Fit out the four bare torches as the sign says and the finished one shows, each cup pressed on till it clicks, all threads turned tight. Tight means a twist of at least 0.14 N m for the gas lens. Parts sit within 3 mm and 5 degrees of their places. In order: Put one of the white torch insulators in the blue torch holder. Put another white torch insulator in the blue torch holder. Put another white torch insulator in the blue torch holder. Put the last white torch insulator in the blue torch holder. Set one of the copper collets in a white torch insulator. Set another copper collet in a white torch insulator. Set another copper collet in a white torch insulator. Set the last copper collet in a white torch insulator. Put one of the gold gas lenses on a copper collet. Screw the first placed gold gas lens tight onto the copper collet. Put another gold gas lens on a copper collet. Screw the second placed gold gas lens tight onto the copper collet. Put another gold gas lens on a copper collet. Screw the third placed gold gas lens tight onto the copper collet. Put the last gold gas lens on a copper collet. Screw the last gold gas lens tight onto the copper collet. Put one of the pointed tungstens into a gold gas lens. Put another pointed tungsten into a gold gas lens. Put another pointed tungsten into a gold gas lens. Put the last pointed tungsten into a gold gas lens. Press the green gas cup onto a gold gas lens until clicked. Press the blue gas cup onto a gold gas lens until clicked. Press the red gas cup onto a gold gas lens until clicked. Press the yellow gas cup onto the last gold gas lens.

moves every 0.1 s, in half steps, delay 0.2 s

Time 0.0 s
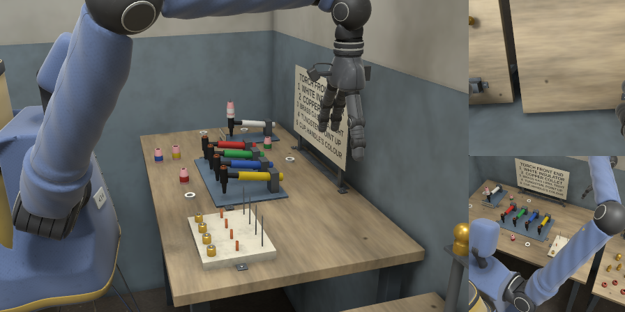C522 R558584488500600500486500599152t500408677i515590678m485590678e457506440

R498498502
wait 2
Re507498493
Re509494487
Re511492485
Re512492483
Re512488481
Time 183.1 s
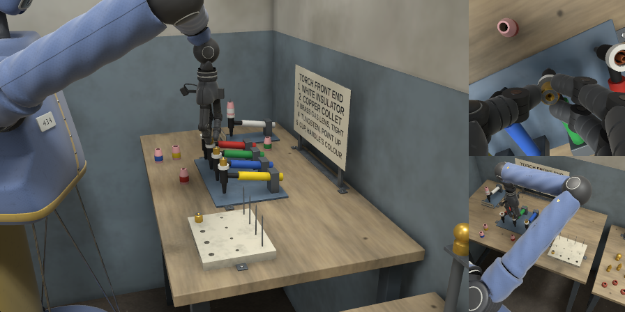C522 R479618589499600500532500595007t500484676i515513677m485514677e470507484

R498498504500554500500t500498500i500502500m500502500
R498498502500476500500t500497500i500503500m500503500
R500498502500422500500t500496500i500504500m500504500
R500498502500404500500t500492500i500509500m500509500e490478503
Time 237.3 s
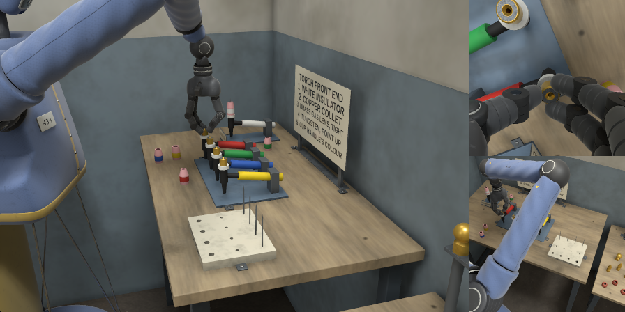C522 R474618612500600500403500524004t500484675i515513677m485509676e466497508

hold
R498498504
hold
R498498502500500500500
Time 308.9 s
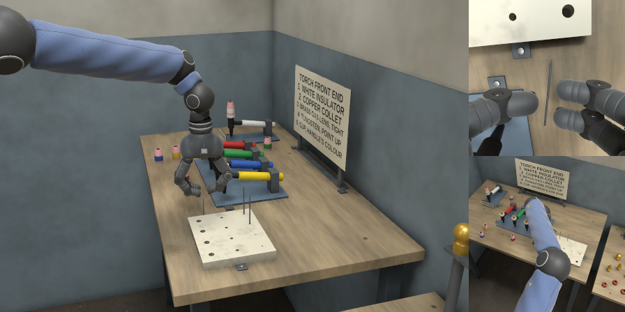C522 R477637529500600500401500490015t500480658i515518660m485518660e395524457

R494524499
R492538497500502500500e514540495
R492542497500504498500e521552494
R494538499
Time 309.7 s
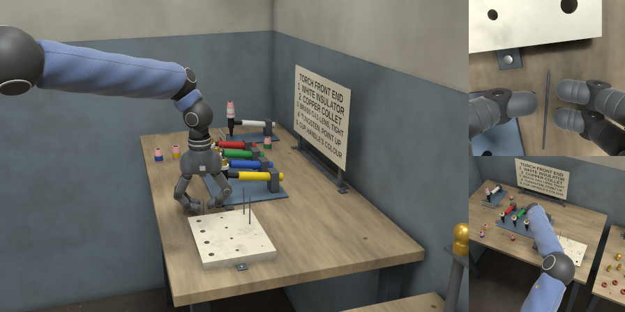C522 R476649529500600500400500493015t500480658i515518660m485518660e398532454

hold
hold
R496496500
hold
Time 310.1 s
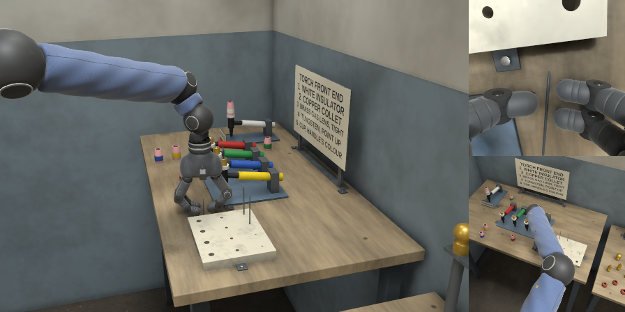C522 R476651529500600500400500493015t500480658i515518660m485518660e399534454

R498498500
R498500502
hold
R498500502
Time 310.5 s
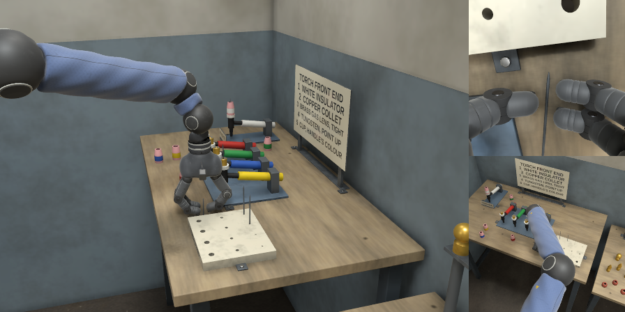C522 R476651529501600500400501493015t500480658i515518660m485518660e399534454

hold
R496500500
R496500500
hold
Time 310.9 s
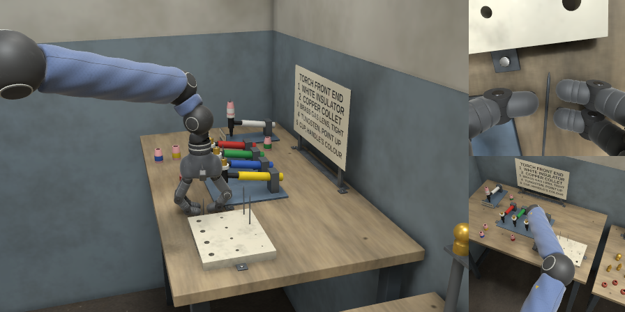C522 R476651529500600500400501493015t500480658i515518660m485518660e399534454

R498502502i500501501m500501501
R498500502
Rt500500501
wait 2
Rt500505500i500496500m500496500
Ri500495500
Rm500495500
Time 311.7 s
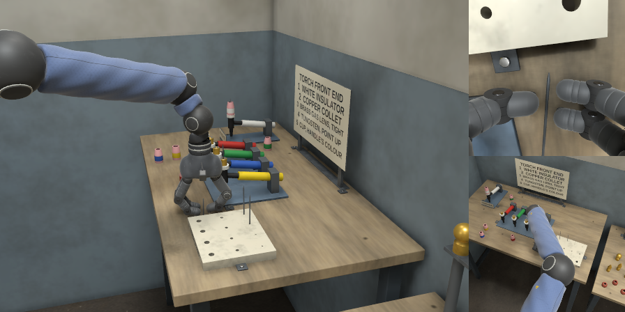C522 R476651529501600500400501493014t500481658i515518660m485518660e399534454

Rt500504500i500495500m500495500
R498498500i500496500
Rt500503500i500496500m500496500
Rt500503500i500496500m500496500
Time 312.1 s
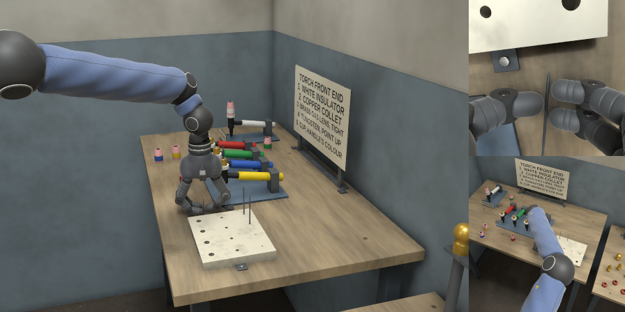C522 R476651529500600500400501493003t500486658i515512660m485512660e399534454

Rt500504500i500496500m500496500
R496500502t500499500i500501500m500501500
Rt500501500i500499500m500499500
Rt500502498i500498499m500499499
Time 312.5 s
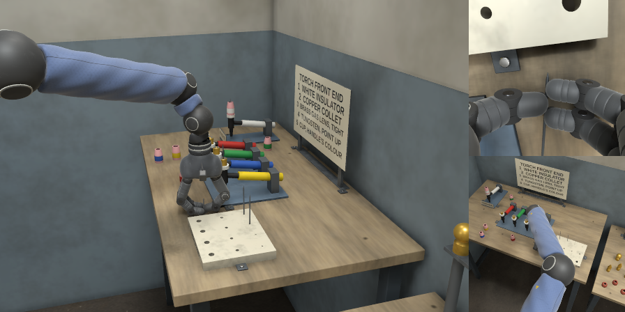C522 R476651529501600500400501493000t500490658i515508660m485508660e399534454

R498498502t500502499m500498500
hold
hold
R498500500
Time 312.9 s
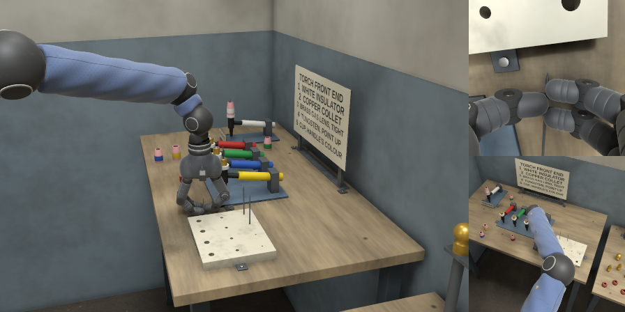C522 R476652529500600500400500493000t500490658i515508659m485508659e399535454

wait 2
R498492502
R498484502
R498474502
R496466500
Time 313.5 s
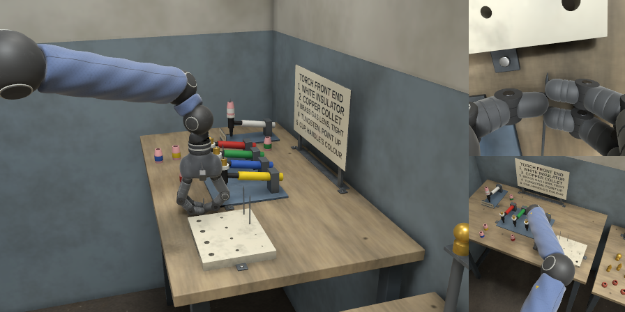C522 R476651529500600500400500493000t500490658i515508659m485508660e399534454

R496452500
R498440500
R498432502
R496432502
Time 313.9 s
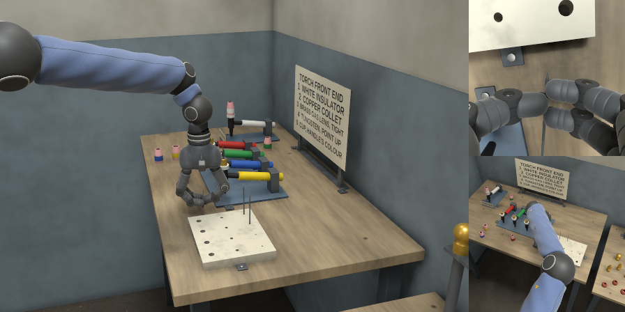C522 R476641529501600500400501493000t500490658i515508659m485508660e397529453

R498432502
R498434502
R498444500
R498456502
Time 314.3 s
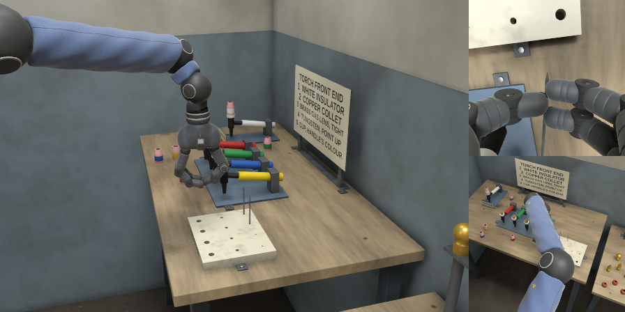C522 R476628529501600500400501493000t500490658i515508659m485508660e394521454

R498476502
hold
R496496500
hold
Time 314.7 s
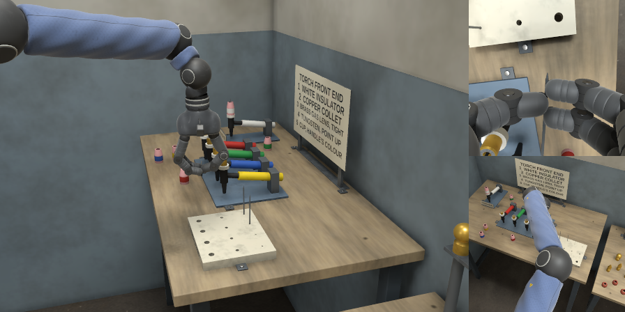C522 R476622529501600500400501493000t500490658i515508659m485508660e393519455

R496494502500498498500
R496482502503484488500
R496468504506470478500e493462441
R496458506507462468500e488452427
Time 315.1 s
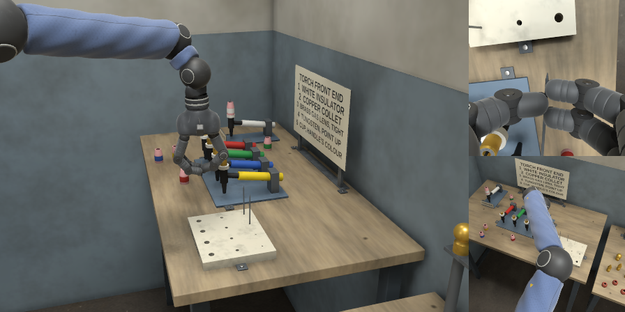C522 R476621529504600501401504488000t500490658i515508659m485508660e393517452

R495456512507460464500e486456429
R494458520505458462500
R496460524503458462500
R496464526499460462500
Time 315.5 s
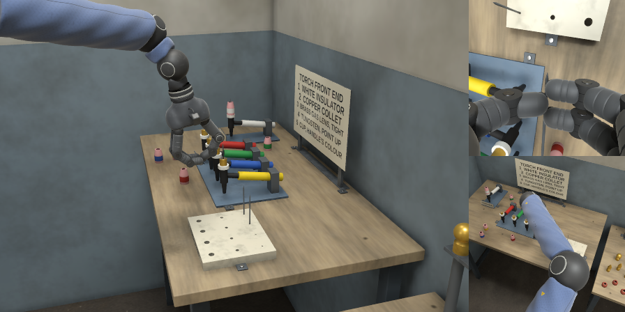C522 R476612531527596509413528461000t500490658i515508659m485508660e389505437

R498464528497462460500
R497466530495462459500
R497468530494464457500e494490477
R497472532490464457500e508514475
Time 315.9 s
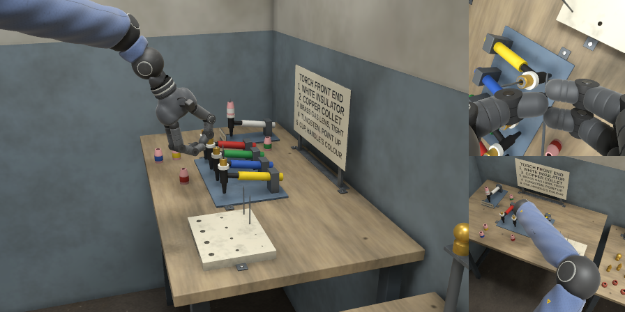C522 R477606537547587517435547440000t500490658i515508659m485508660e386500431

R499472534488466455500e518532473
R501474534486470455500e513520491
R499476536484472454500e503506508
R499476540482472452500e509516509
